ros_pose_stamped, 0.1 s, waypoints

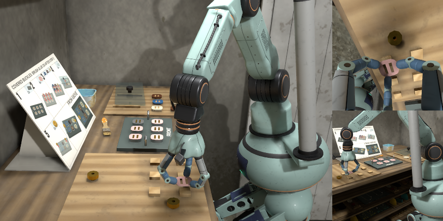R 285 402 46, 0 0 -100, 71 -70 0, 40, tips 0 -27 133, 25 15 133, -24 15 133. Base. Camera 361 1170 539, -3 -93 -36, -100 2 3
pose: {position: {x: 0.2850, y: 0.4022, z: 0.0465}, orientation: {x: 0.923, y: 0.384, z: -0.002, w: 0.001}}
gripper: {position: 0.0403}
thumb: {thumb_x: 0.0000, thumb_y: -0.0274, thumb_z: 0.1329}
index: {index_x: 0.0246, index_y: 0.0148, index_z: 0.1328}
middle: {middle_x: -0.0242, middle_y: 0.0147, middle_z: 0.1328}
base: {forward: 0.0000, left: 0.0000, turn_left: 0.000}

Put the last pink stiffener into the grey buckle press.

pose: {position: {x: 0.2991, y: 0.3575, z: 0.0775}, orientation: {x: 0.923, y: 0.385, z: -0.005, w: -0.001}}
gripper: {position: 0.0254}
thumb: {thumb_x: 0.0000, thumb_y: -0.0214, thumb_z: 0.1299}
index: {index_x: 0.0171, index_y: 0.0093, index_z: 0.1283}
middle: {middle_x: -0.0162, middle_y: 0.0087, middle_z: 0.1278}
base: {forward: -0.0011, left: -0.0006, turn_left: 0.000}
